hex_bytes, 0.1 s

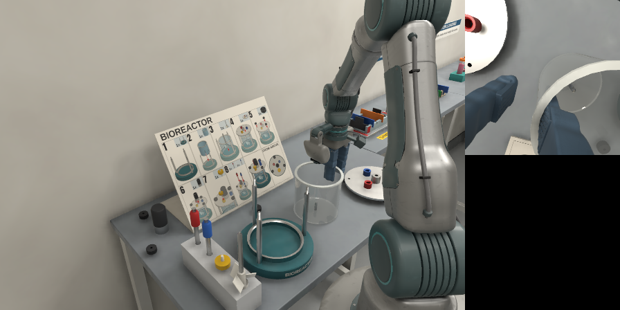R 269 597 903, 0 100 0, -75 0 -66, 32. Base. Camera 698, -2 49 87, 100 4 0

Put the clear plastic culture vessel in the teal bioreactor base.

8008008007F9805801FA9800800800
